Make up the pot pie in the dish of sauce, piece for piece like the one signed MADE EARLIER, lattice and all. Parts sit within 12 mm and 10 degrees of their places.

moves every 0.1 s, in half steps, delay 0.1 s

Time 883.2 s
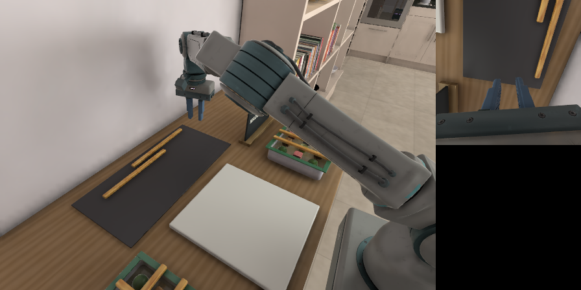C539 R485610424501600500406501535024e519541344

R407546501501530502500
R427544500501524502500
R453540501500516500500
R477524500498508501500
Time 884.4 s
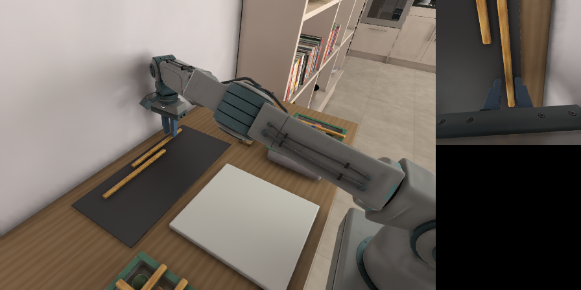C539 R469627424500600500415500552021e518559352

R500518500
hold
hold
R500500500500500500497
hold
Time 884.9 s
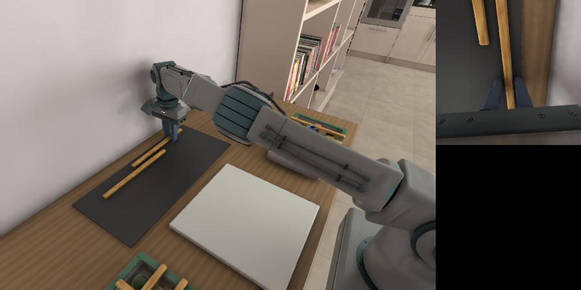C539 R469629424500600500415500552021e517560352

hold
R500500500500500500497
hold
R500500500500500500497
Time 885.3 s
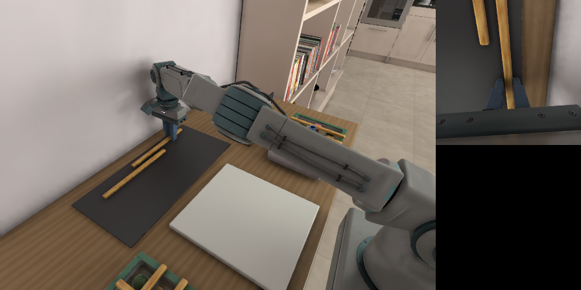C539 R469629424500600500415500552015e517560352

hold
R500500500500500500497
hold
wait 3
R501476502
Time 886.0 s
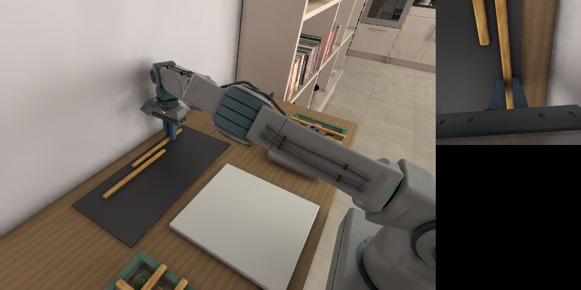C539 R469629424500600500415500552012e517560352

R508452501
R535436503500502500500e500454480
R564436504
R585440505
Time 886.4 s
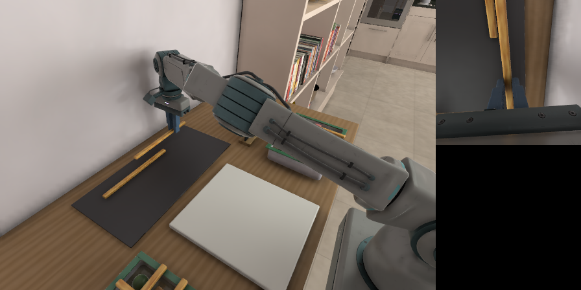C539 R476618425500600500415500553012e518551348

R595448505
R600452506500502500500
R600454506e517444479
R602454508500502497500
